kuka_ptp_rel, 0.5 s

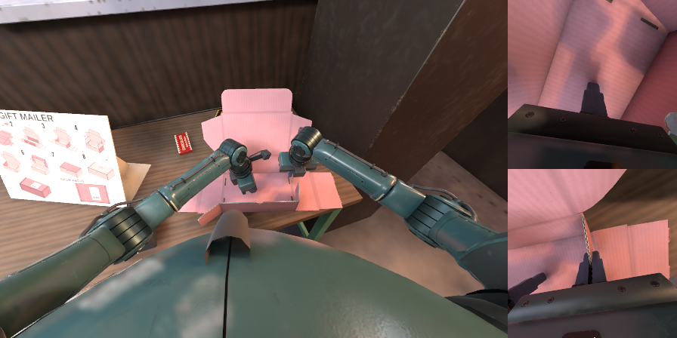R joints 37 30 -52 91 35 -85 46, 503 -177 838, 26 -2 -97, -4 -100 1, 3. L joints 41 3 -57 66 44 -78 -36, 478 -37 797, 4 -25 -97, -99 -13 -1, 0. Torso joints 465. Base. Head -5 52. Camera 99 -7 1386, 62 -6 -78, -9 -100 0

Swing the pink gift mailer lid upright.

R: PTP_REL {A1 -1.95, A2 -1.45, A3 -1.05, A4 -4.54, A5 -2.08, A6 4.79, A7 -0.87}
R: GRIP(0.9)
L: PTP_REL {A1 0.13, A2 0.03, A3 0.16, A4 -0.11, A5 0.35, A6 -0.20, A7 -0.24}
L: GRIP(0.5)
